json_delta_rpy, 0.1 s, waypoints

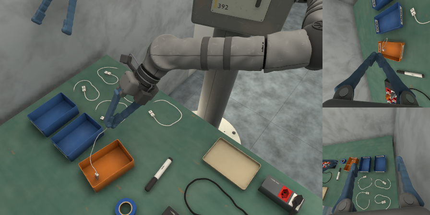R 385 -536 323, 79 -11 -60, -22 -97 -11, 124. L 588 -252 208, 50 -47 -73, -50 53 -68, 0. Camera 915 12 810, -56 -19 -80, -33 94 1

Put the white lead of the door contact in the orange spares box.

{"right": {"position": {"x": 0.1, "y": 0.1, "z": 0.0}}, "left": {"position": {"x": 39.4, "y": 22.1, "z": -57.7}, "rotation": {"roll": 12.8, "pitch": -8.7, "yaw": -16.1}}}
